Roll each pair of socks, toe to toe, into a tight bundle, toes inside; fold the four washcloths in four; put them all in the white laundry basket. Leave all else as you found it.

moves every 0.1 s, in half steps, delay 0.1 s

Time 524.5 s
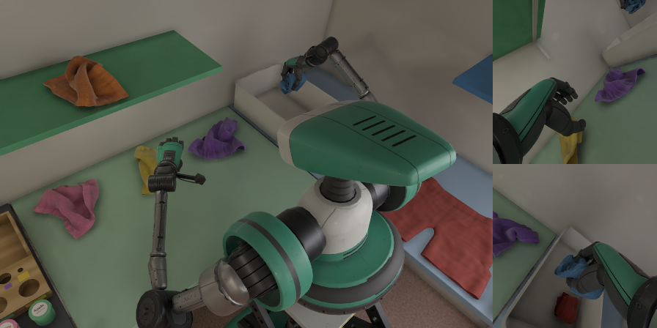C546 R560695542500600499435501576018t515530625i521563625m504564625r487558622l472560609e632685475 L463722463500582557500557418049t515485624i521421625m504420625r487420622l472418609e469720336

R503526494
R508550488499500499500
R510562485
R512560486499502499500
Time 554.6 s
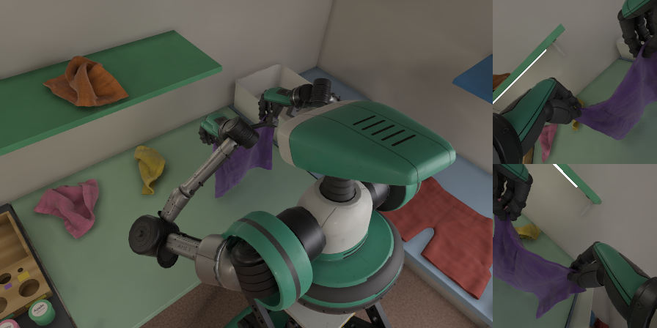C546 R531682476478596517424473559000t516538625i521552626m504552626r487547621l473549610e623696474 L495682446487596524546528415000t513462625i520448626m503451627r487453621l472451609e461696371

R499498501
hold
R500500500
hold
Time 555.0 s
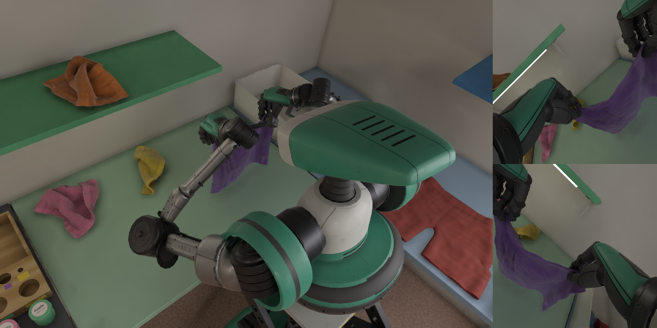C546 R530682476478596517424473559000t516538625i521552626m504552626r487547621l473549610e622696474 L495682446487596524545528415000t513462625i520448626m503451627r487453621l472451609e461696371

hold
hold
hold
hold
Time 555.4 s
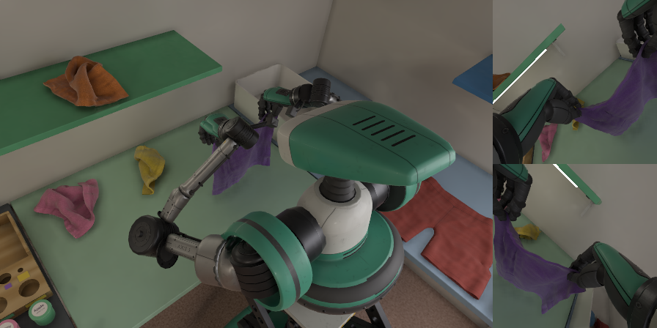C546 R530682476478596517424473559000t516538625i521552626m504552626r487547621l473549610e623696474 L495682446487596524545528415000t513462625i520448626m503451627r487453621l472451609e461696371

hold
hold
hold
hold
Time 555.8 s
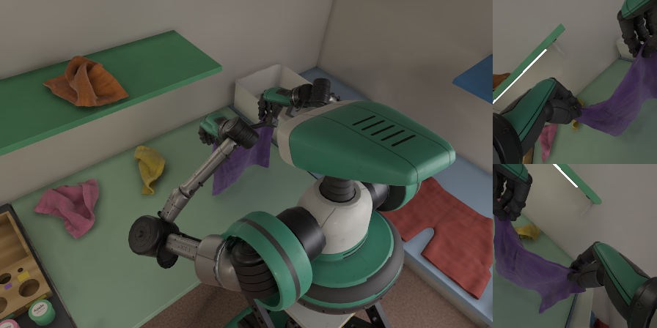C546 R530682476478596517424473559000t516538625i521552626m504552626r487547621l473549610e623696474 L495683446487596524545528415000t513462625i520448626m503451627r487453621l472451609e461696371

hold
hold
hold
hold
